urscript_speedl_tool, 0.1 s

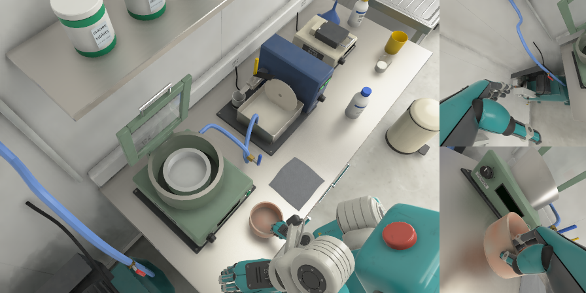R 191 1119 245, -14 98 13, -72 -20 67, 0, tips 12 25 81, 15 34 83, 3 30 79, -9 30 80, -18 32 72. L 46 547 53, 0 100 0, 100 0 6, 63, tips 10 8 81, 14 -69 82, 3 -70 83, -8 -70 80, -19 -69 68. Camera 1209, 0 89 46, 100 0 0

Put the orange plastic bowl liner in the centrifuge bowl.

speedl(in_tool([0.073, 0.116, -0.190, -0.01, 0.02, 0.11]), a=5) # right
rq_move(255) # right
set_thumb([0.009, 0.025, -0.025]) # right
set_index([-0.002, -0.021, -0.012]) # right
set_middle([0.000, -0.010, -0.005]) # right
set_ring([-0.001, -0.005, -0.010]) # right
set_little([0.000, 0.000, 0.000]) # right
speedl(in_tool([0.000, 0.000, 0.000, 0.00, 0.00, 0.00]), a=5) # left
rq_move(0) # left
set_thumb([0.000, 0.000, 0.000]) # left
set_index([0.000, 0.000, 0.000]) # left
set_middle([0.000, 0.000, 0.000]) # left
set_ring([0.000, 0.000, 0.000]) # left
set_little([0.000, 0.000, 0.000]) # left
